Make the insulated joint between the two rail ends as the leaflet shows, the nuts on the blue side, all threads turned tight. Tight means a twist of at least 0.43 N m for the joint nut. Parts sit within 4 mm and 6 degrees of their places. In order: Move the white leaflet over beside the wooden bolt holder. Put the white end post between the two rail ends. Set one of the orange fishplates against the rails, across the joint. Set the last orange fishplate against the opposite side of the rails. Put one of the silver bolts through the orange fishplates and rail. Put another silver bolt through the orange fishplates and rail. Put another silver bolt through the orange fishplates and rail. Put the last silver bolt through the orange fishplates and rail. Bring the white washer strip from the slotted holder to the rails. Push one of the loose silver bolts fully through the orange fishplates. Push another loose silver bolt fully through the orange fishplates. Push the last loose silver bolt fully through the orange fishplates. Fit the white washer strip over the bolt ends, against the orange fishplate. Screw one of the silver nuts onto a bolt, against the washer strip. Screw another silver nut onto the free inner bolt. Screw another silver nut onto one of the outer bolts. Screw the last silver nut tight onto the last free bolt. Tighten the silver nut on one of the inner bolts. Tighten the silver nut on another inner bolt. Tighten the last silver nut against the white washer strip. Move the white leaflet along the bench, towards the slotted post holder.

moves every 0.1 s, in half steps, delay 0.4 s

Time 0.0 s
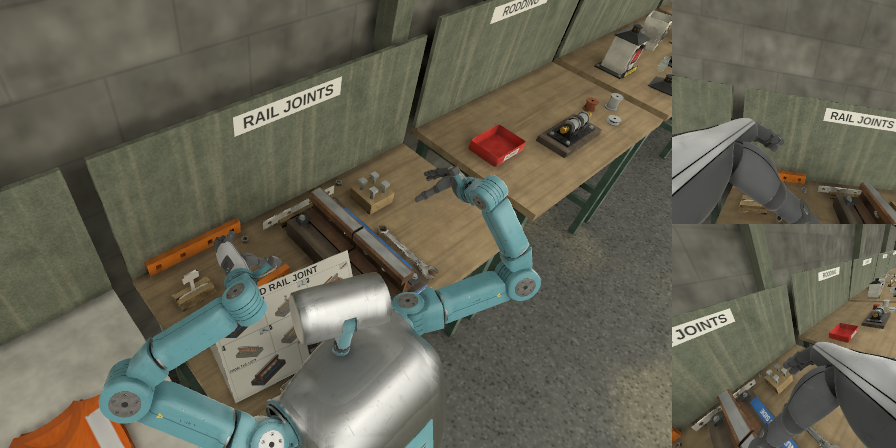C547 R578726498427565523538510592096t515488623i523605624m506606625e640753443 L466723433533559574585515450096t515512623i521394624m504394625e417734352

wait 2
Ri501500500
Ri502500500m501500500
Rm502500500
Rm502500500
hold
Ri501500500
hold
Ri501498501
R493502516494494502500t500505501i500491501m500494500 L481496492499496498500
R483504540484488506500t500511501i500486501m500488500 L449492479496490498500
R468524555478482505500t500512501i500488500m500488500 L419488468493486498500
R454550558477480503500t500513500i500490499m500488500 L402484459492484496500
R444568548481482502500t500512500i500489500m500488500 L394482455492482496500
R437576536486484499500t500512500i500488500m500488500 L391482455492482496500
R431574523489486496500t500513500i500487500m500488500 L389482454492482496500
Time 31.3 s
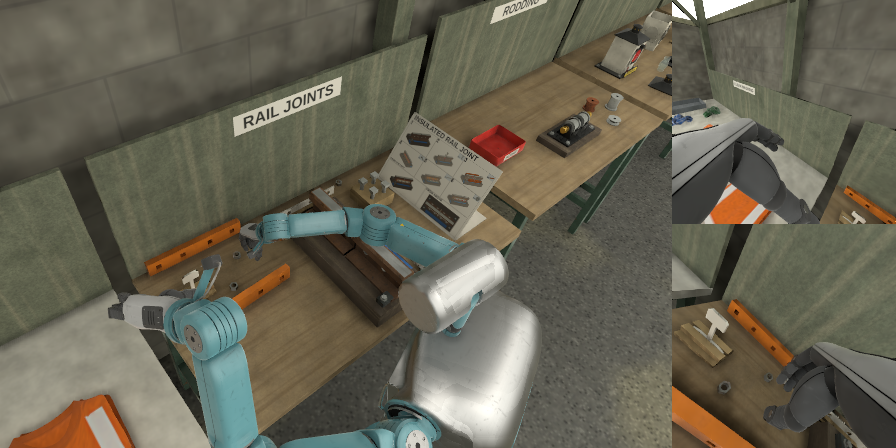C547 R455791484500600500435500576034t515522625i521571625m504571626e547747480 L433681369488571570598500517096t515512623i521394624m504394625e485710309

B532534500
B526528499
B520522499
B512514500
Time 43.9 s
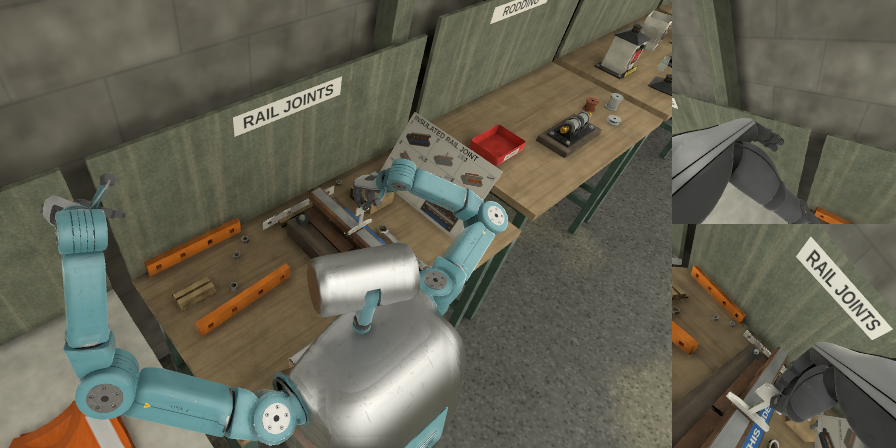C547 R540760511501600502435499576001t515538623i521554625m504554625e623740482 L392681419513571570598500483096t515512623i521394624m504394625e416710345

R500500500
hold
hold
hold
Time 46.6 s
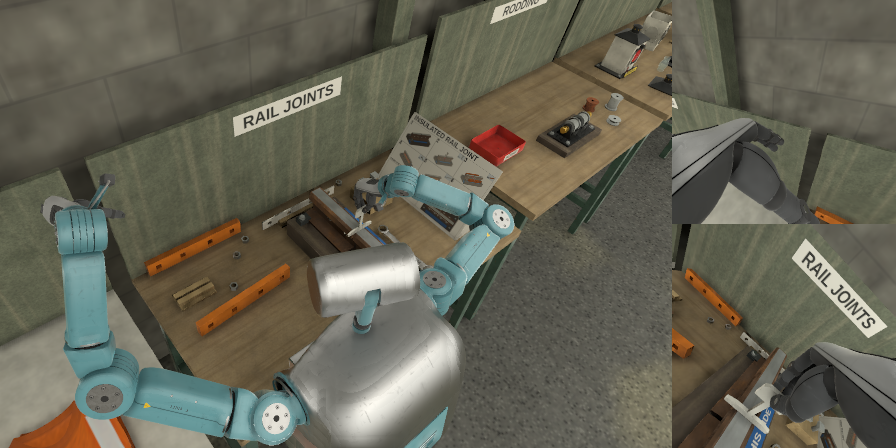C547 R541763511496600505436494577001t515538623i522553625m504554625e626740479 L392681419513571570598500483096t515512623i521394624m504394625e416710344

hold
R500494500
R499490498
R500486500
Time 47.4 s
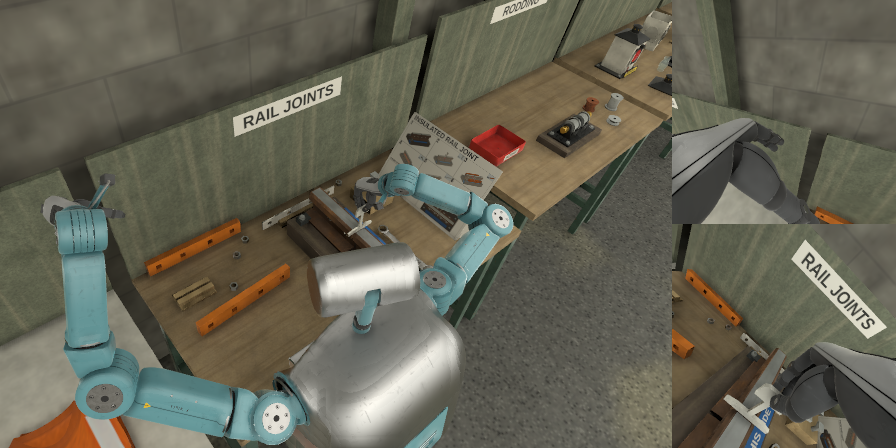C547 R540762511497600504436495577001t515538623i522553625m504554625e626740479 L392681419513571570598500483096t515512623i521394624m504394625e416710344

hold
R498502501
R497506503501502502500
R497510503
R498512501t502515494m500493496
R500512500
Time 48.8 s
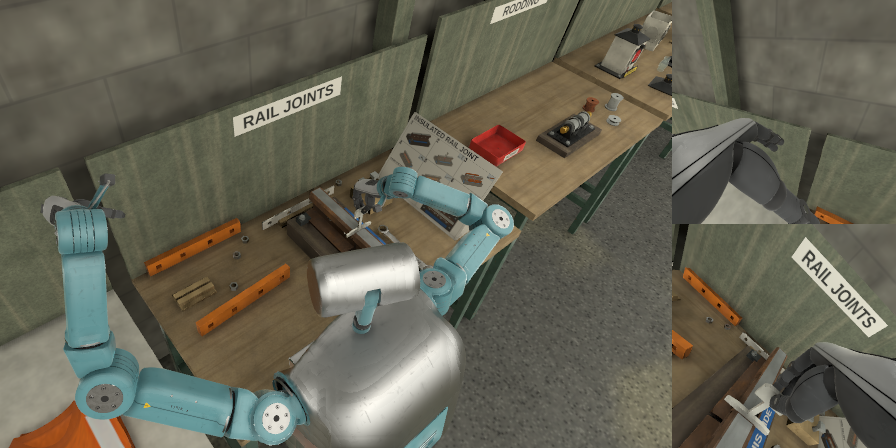C547 R540764512496600505437493577001t515538623i522553625m504553624e626741479 L392681419513571570598500483096t515512623i521394624m504394625e416710344

R500546500
R500544500
R500538500
R500524500
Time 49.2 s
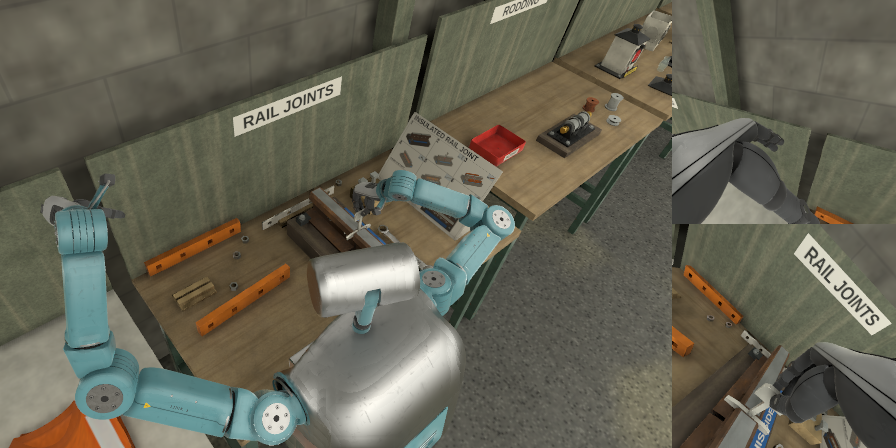C547 R540768512496600505437494577001t515538623i522553625m504553624e627741478 L392681419513571570598500483096t515512623i521394624m504394625e416710344

hold
hold
hold
hold
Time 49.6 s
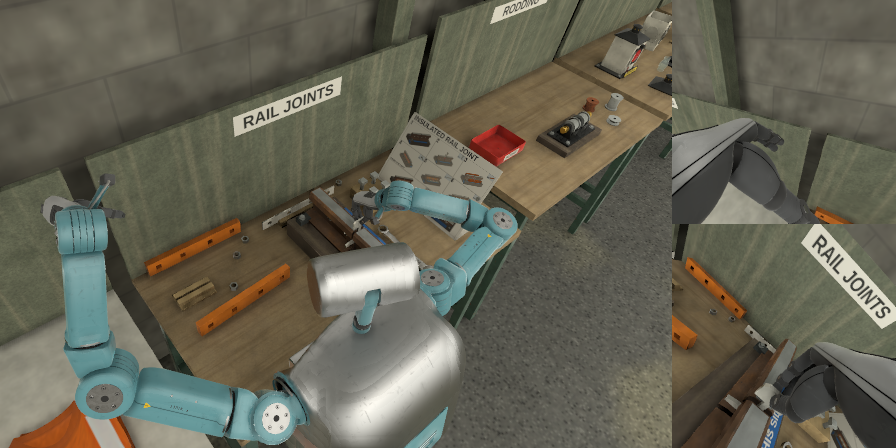C547 R540777512496600505437494577001t515538623i522553625m504553624e629742477 L392681419513571570598500483096t515512623i521394624m504394625e416710344

R500500500
R500504500
R500510500
R500512500
R500512500
R500512500
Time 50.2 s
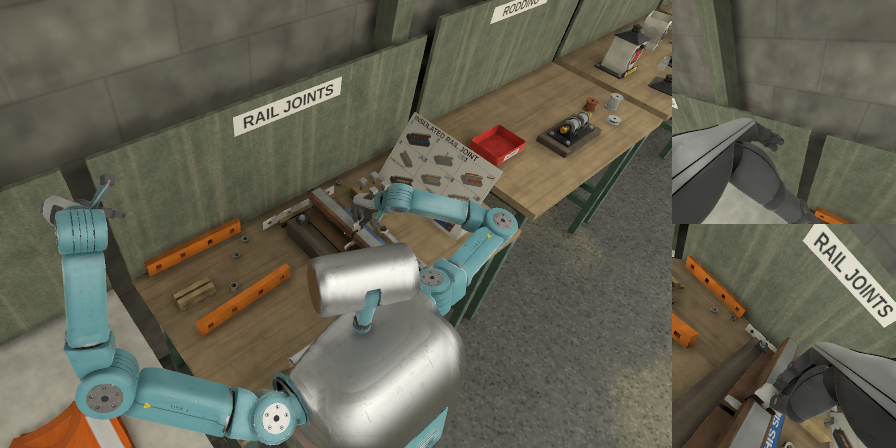C547 R540778512496600505437494577001t515538623i522553625m504553624e629742476 L392681419513571570598500483096t515512623i521394624m504394625e416710344

R500512500
R502514499
R500500500500500500500
hold
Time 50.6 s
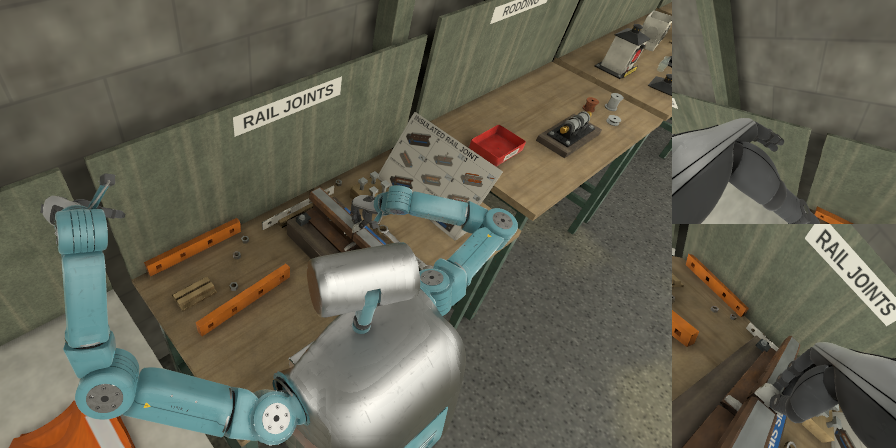C547 R540781512496600505437494577001t515538623i522553625m504553624e629742476 L392681419513571570598500483096t515512623i521394624m504394625e416710344

hold
hold
hold
hold
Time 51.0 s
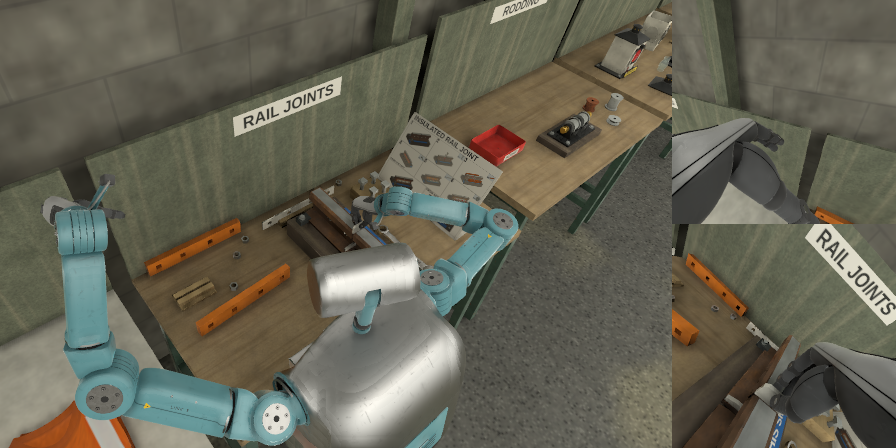C547 R540781512496600505437493577001t515538623i522553625m504554624e630742476 L392681419513571570598500483096t515512623i521394624m504394625e416710344

R503494500
R503492500498498501500
R502496499498500501500
R500502500500502500500
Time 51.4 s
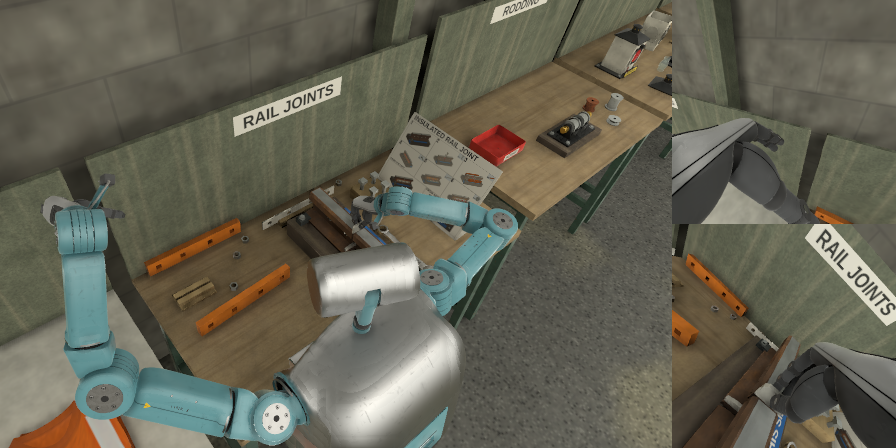C547 R540781512496600505437493577001t515538623i522553625m504554624e630742476 L392681419513571570598500483096t515512623i521394624m504394625e416710344

R500504500500500500500
R500502500500496500500
hold
R500500500499500498500
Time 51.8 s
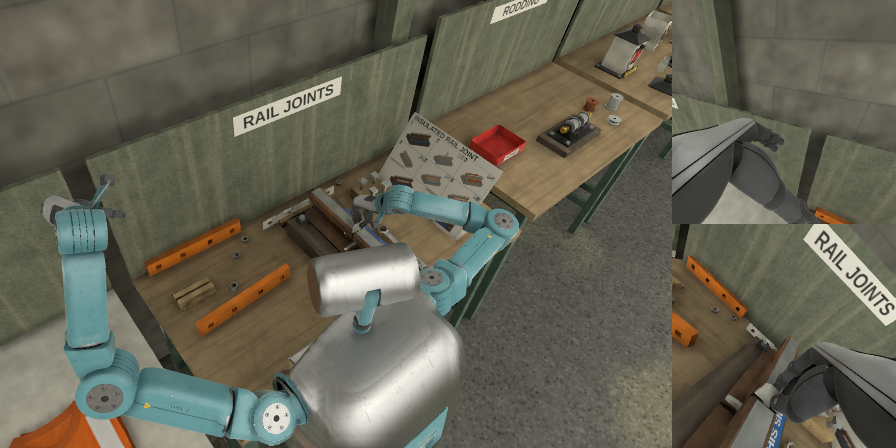C547 R540780512495600505437493577001t515538623i522553625m504554624e630742476 L392681419513571570598500483096t515512623i521394624m504394625e416710344

R500500500499504498500
R498500501500504500500
R500500500501500502500
R500500500500494500500
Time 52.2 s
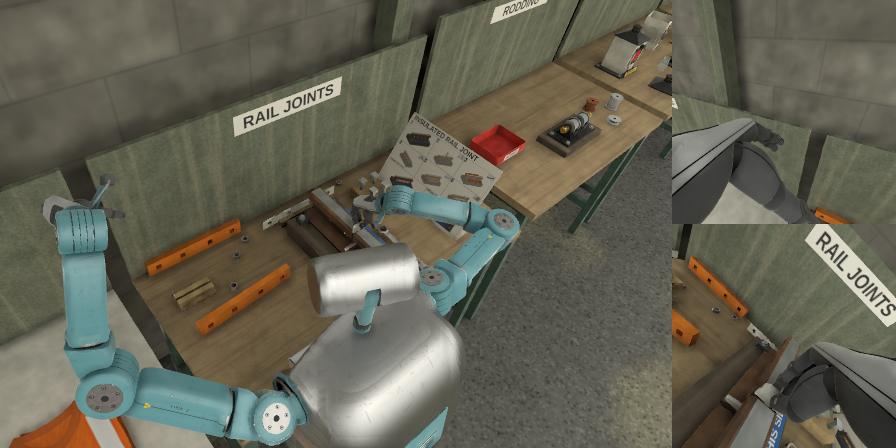C547 R541781512495600505436493576001t515538623i522553625m504554624e630742475 L392681419513571570598500483096t515512623i521394624m504394625e416710345

R500500500500496500500
R500500500500502500500
hold
hold
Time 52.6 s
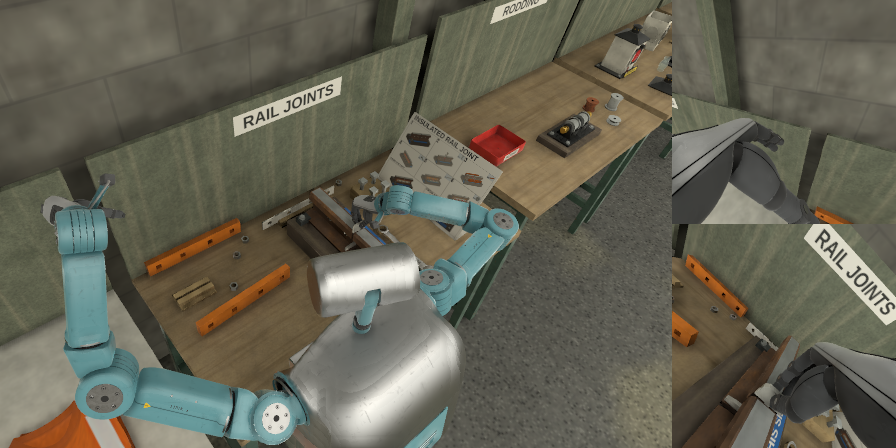C547 R540781512495600505436493577001t515538623i522553625m504554624e630742476 L392681419513571570598500483096t515512623i521394624m504394625e416710344

hold
R499502498
R499508498
R500512500
R501512502
R500512500
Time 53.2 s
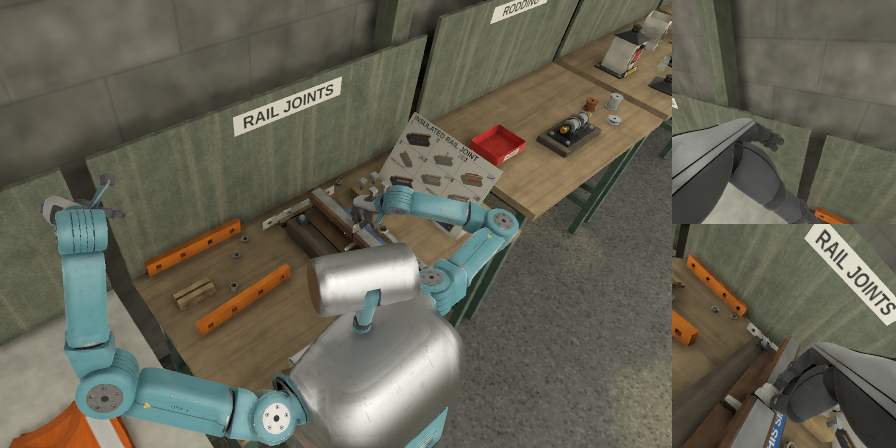C547 R540781512495600505436493577001t515538623i522553625m504554624e630742476 L392681419513571570598500483096t515512623i521394624m504394625e416710344

R500512500
R500510500
hold
Rt501515495i498489495m500494497
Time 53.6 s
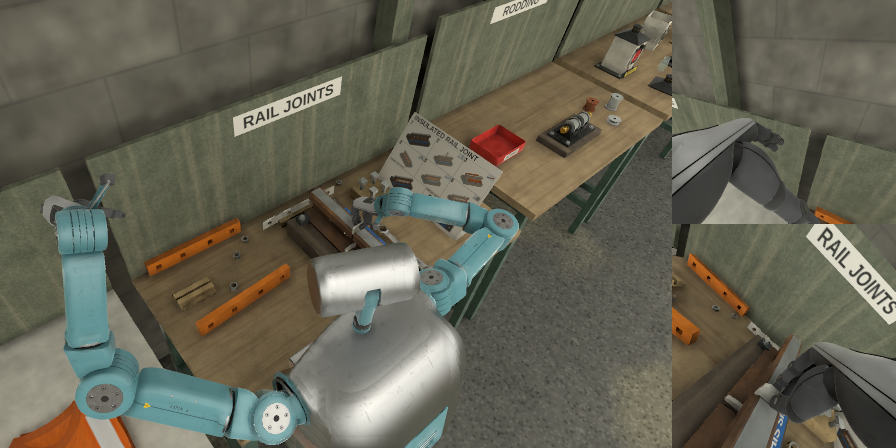C547 R540783512495600505436493577001t515538623i522553625m504554624e630742476 L392681419513571570598500483096t515512623i521394624m504394625e416710344

hold
hold
Rt501508498i500495498m501497499
Rt501500500i501500500m501500500
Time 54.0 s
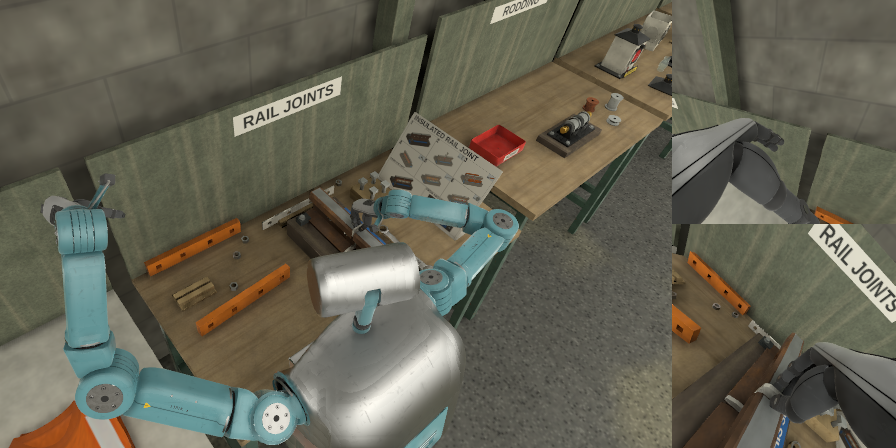C547 R540785512495600505436494577001t515538623i522553625m504554624e630742475 L392681419513571570598500483096t515512623i521394624m504394625e416710344

Rt501499500i501501500m500501500
Rt500499499i500502500m500502499
Rt500498500i500502500m500502500
Rt500498500i500503500m500503500
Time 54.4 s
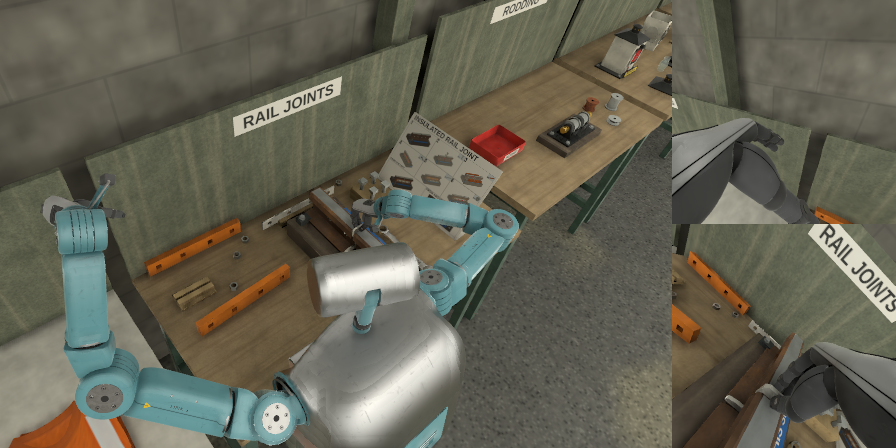C547 R540785512495600505436494577002t515537624i521553625m504554625e630742475 L392681419513571570598500483096t515512623i521394624m504394625e416710344

Rt500492500i500510500m500510500
Rt500493500m500509500
Ri499508500
Rt500498501m500503501
hold
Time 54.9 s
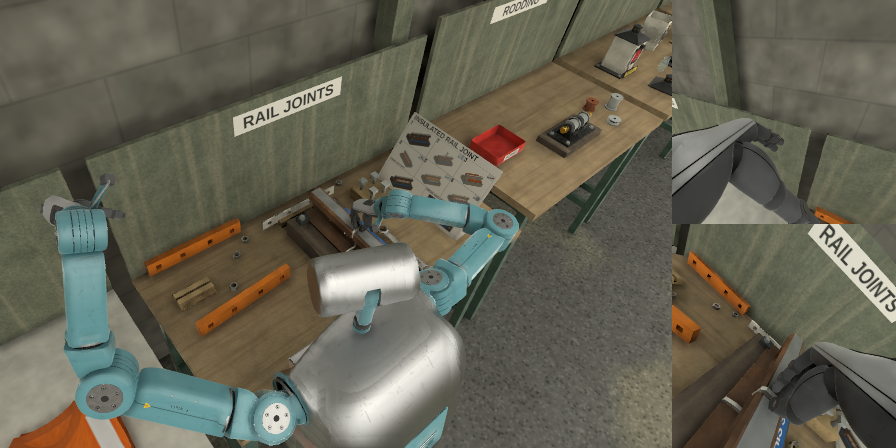C547 R540785512495600505436493577008t515534624i522557625m504557625e630742475 L392681419513571570598500483096t515512623i521394624m504394625e416710344

hold
hold
Li501500500
Rt500499500 Li502500500m501500500
Lm502500500
